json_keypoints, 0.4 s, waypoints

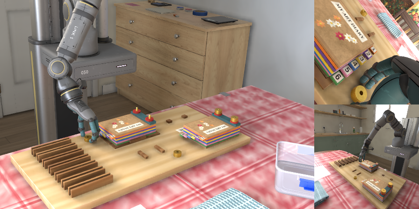R 456 -175 37, 0 0 -100, 98 21 0, 34, tips 13 16 105, 20 62 105, 5 63 105. Base. Camera 1417 -648 600, -73 56 -39, 59 81 4
{"arm": {"points": [456.5, -175.4, 157.3, 429.9, -180.9, 37.4, 482.3, -169.5, 37.2], "thumb": [12.8, 16.3, 104.5], "index": [20.2, 62.4, 105.5], "middle": [5.2, 62.6, 105.1]}, "base": [0.0, 0.0, 0.000]}

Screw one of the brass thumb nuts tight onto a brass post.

{"arm": {"points": [455.8, -175.0, 154.9, 435.5, -179.3, 34.9, 476.1, -170.8, 34.9], "thumb": [12.8, 25.3, 104.5], "index": [20.2, 53.4, 105.5], "middle": [5.2, 54.6, 105.1]}, "base": [0.2, -0.1, 0.000]}
